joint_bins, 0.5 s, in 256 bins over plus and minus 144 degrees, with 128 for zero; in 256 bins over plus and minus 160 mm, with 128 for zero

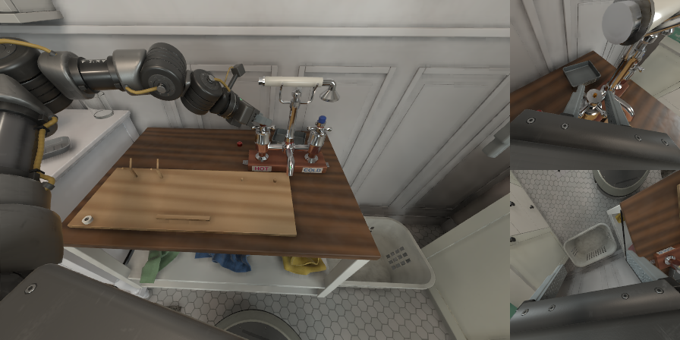R joints -27 147 43 96 -84 48 134, 473 -359 272, 0 0 -100, 0 100 0, 110. L joints 114 45 -103 114 -37 -12 -60, 622 139 186, 63 -55 -55, -66 -75 0, 38. Torso joints 577. Base. Head 16 44. Camera 129 24 457, 69 20 -70, 28 -96 0

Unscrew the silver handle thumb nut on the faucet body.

128 128 128 128 128 128 128 255 126 117 121 94 130 187 89 88 128 128 128 128 128 128
